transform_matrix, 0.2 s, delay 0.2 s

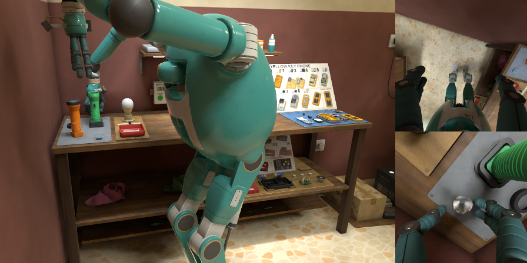R 264 -708 769, 2 0 -100, 83 55 1, 53, tips 0 -37 146, 12 33 147, -12 33 147. L 439 11 1089, 0 0 -100, 0 -100 0, 126, tips 0 75 145, 12 -74 147, -12 -74 147. Base. Camera 592 980 1221, -46 -83 -32, -88 48 2
right matrix: -0.552 0.834 0.015 0.264 0.834 0.552 -0.003 -0.708 -0.010 0.011 -1.000 0.769; gripper: 0.053; thumb: 0.000 -0.037 0.146; index: 0.012 0.033 0.147; middle: -0.012 0.033 0.147
left matrix: 1.000 0.002 0.001 0.439 0.002 -1.000 0.001 0.011 0.001 -0.001 -1.000 1.089; gripper: 0.126; thumb: 0.000 0.075 0.145; index: 0.012 -0.074 0.147; middle: -0.012 -0.074 0.147
base: 0.000 0.000 0.000

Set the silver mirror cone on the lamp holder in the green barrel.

right matrix: -0.552 0.834 0.014 0.266 0.834 0.552 -0.003 -0.706 -0.010 0.011 -1.000 0.752; gripper: 0.051; thumb: 0.000 -0.035 0.146; index: 0.012 0.034 0.147
